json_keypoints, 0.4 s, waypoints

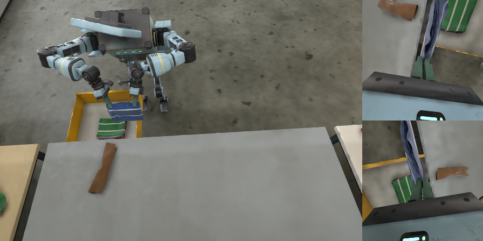R 585 -87 993, 47 24 -85, 88 -2 48, 4. L 584 60 990, 46 -24 -85, -88 0 -48, 4. Base. Camera 1223 361 2000, -45 -3 -89, 4 100 -5
{"right": {"points": [529.1, -116.6, 1095.3, 574.4, -87.2, 987.4, 595.9, -87.7, 999.0]}, "left": {"points": [528.8, 88.6, 1092.3, 573.6, 59.9, 984.1, 594.9, 59.8, 995.6]}, "base": [0.0, 0.0, 0.000]}

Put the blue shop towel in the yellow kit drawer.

{"right": {"points": [529.2, -116.6, 1095.4, 574.6, -87.2, 987.6, 595.5, -87.8, 998.9]}, "left": {"points": [529.1, 88.5, 1092.5, 574.5, 59.9, 984.6, 593.9, 59.9, 995.1]}, "base": [-1.7, -67.4, 0.000]}
